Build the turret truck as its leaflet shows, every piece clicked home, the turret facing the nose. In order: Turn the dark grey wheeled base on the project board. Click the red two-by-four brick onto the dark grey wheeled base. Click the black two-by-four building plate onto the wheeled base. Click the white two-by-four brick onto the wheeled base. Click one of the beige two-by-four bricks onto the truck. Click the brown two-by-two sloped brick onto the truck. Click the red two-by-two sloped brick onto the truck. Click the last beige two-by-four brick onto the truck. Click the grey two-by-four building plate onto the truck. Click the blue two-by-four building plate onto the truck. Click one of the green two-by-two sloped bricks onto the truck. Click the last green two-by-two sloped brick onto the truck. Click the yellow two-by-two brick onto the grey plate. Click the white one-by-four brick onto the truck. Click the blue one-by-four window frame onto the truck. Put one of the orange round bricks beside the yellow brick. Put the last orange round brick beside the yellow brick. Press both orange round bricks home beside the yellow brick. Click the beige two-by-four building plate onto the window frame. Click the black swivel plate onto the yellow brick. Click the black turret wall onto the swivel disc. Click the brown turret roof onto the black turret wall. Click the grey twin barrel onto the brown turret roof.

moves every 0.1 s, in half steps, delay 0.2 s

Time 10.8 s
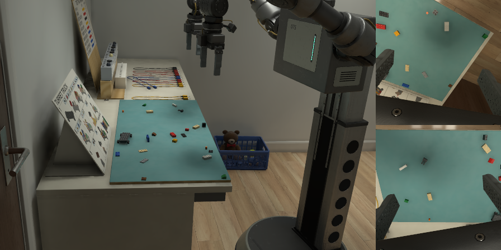C523 R511600700500600500533500406110e545507748 L522594592500600500533500406110e569521553

hold
B500500497
B500500489
B500500477
R501500504 B500500465
B500500455
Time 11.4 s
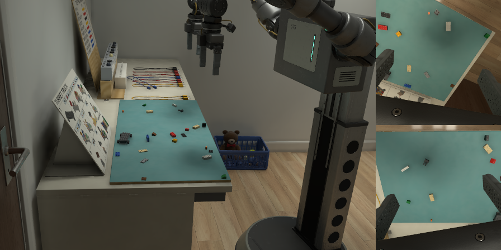C523 R512600702500600501531500405110e547507749 L521594594500600500531500405110e567521554

L501500506 B500500445
R502500502 B500500438
B500500432
L500498500 B500500427
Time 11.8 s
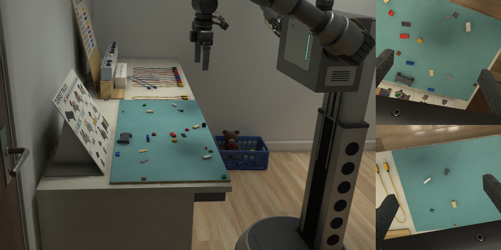C523 R522600722500600500517500401110e561508761 L515594614500600500517500401110e556521564

B500500423
B500500422
B500500424
B500500426
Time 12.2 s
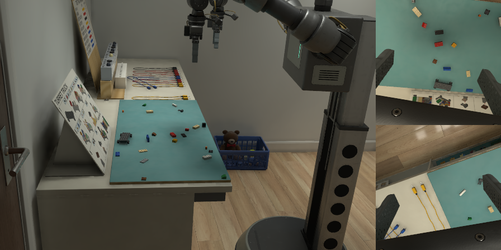C523 R542600747500600500494500400110e589508776 L510594643500600500494500400110e540521586

R502498498 B500500430
B500500435
R500500498 B500500442
B500500451
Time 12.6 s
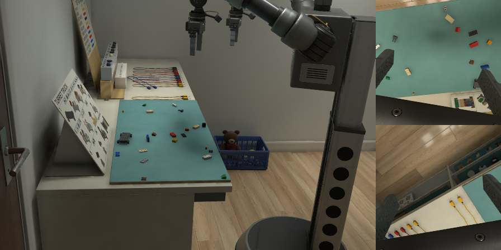C523 R567600767500600500472500404110e619508785 L513594673500600500473500404110e529521611

B500500461
R497498497 L499500496 B500500470
B500500482
R497498497 L499500496 B501500494
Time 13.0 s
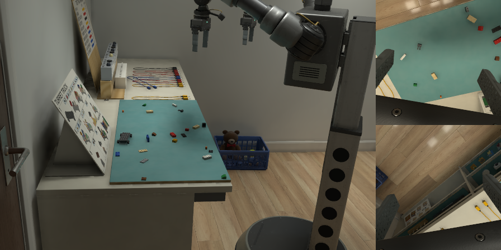C523 R583600775500600500460500408110e641508787 L518594689500600500460500408110e525521628

B509500500
R497500497 B523500501
B538500500
B548500500
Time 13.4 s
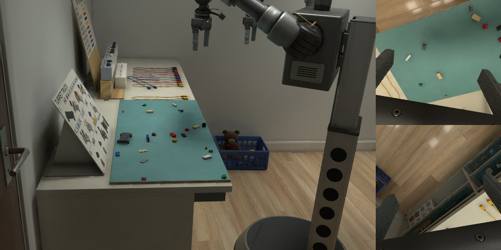C523 R586599778500600500457500410110e644508787 L518593693499600500457500410110e523521632

B554500500
L496502501 B557500500
B554500500
B546500500
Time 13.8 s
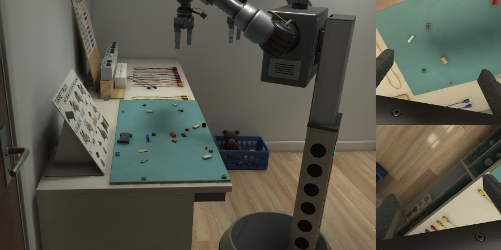C523 R565600788500600500457500410110e626508796 L497594703500600500457500410110e505521641

B534500500
B520500500
B507500503
B500500512
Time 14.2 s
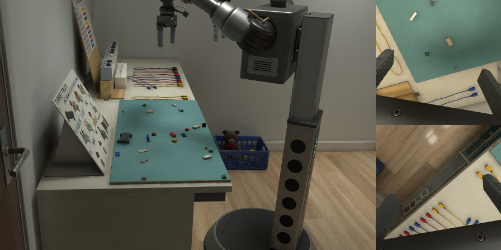C523 R548600795501600500457500410110e608507804 L480595711500600500457500410110e487521649

B499500525
R499498496 B499500540
R490502498 L491504496 B499500552
B500500562
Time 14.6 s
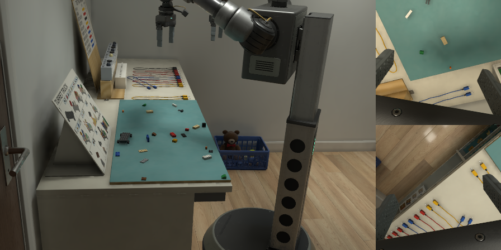C523 R543599792500600500462500408110e601507805 L479593705499600500462500408110e486521646

B500500568
R503496497 B500500571
B500500572
B500500571
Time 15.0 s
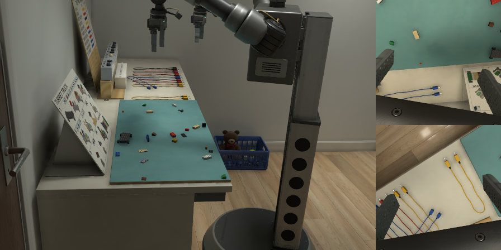C523 R518600778501600500480500402110e576507802 L472594679500600500481500402110e491521625

B500500567
B500500558
B500500547
B500500535
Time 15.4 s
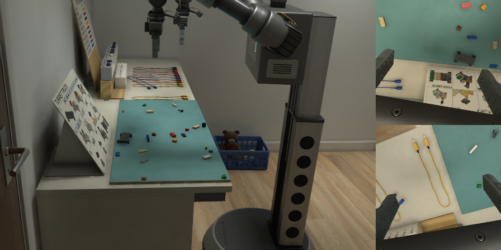C523 R496600757500600500501500400110e547507793 L472594651500600500501500400110e502521601

B500500522
L501498504
R501502504 L499500506
hold
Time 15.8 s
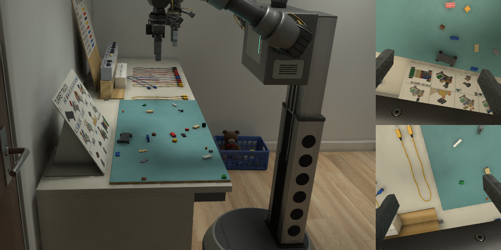C523 R488599746500600500511500401110e533507785 L474594639500600500511500401110e510521590

R502500502
hold
hold
hold
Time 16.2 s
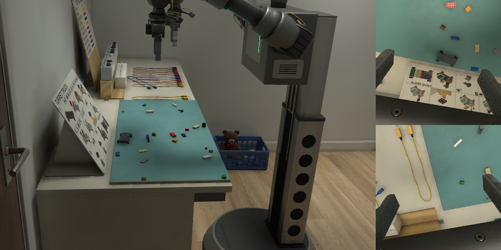C523 R488600747500600500511500401110e533507786 L474594640500600500511500401110e510521591

hold
L500500500500502500500
L495508497500512500500e504494501
L488516491500524500460e505488503
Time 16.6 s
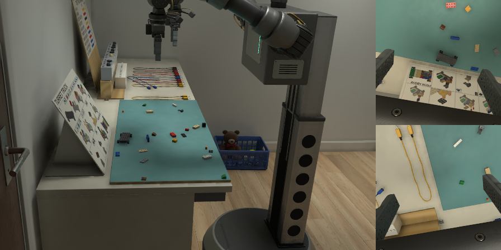C523 R488600747500600500510500401110e533507786 L474594640500600500510500401110e510521591

L477532483500546500460e507486506
L464546476500566500460e501498504
L452560467500576500460e489520504
L441570461502582500461e479538502
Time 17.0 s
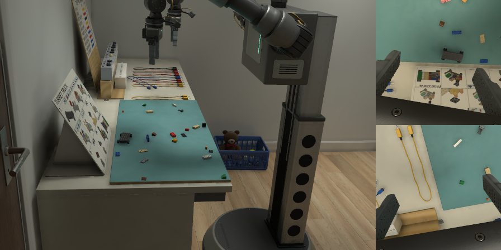C523 R489600747500600500510500401110e533507786 L471599637500600500485500401088e511519591

L436576457502584500500e476546505
L434574457500584502500
L439574460500584502500e477556513
L448572466500582502500e474570507
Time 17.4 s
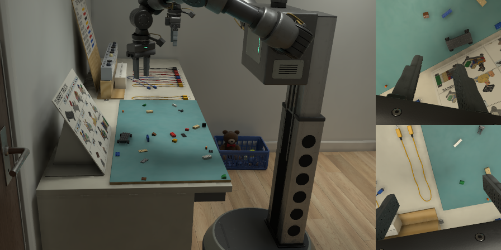C523 R488600747500600500510500401110e533507786 L458614629501600500432501427042e508525593

L455576470500580502500e474576505
L462576475500574502500e478574507
L473576482500560502500e482570508
L484574488500540500500e487568505
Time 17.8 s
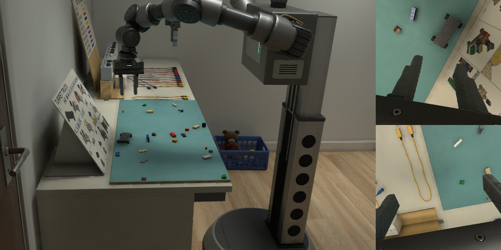C523 R488600747500600500510500401110e533508786 L447630622500600500402500478042e502539595

L491574494500522500500e489566504
L496574499e491558504
L500572500500502502500e495554503
L500570500e497558505
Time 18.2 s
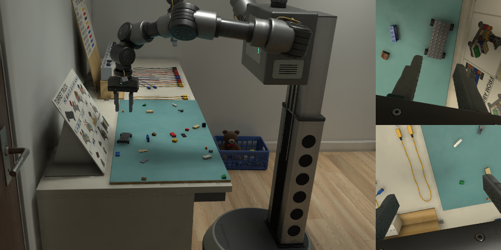C523 R489600747500600500510500401110e533508786 L444646620501600500400501504042e499554597

L500564500e500554508
L500554500
L500544500
L500532500
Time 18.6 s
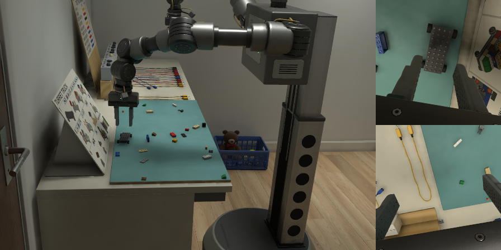C523 R488600747500600500510500401110e533507786 L444660620500600500400500505042e498566599

L502522500
L500514500
hold
hold
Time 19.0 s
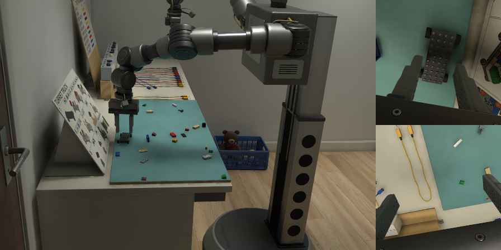C523 R488600747500600500510500401110e533507786 L444666620500600500400500505042e499572601

hold
L502512498
L502524498
L504532501e504534509
L502528500
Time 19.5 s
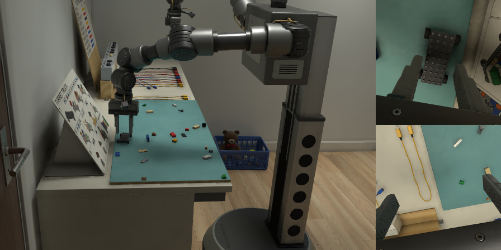C523 R489600747500600500510500401110e533507786 L444668620500600500400500505042e499573601

L502524500
L500514500
L500508500
hold
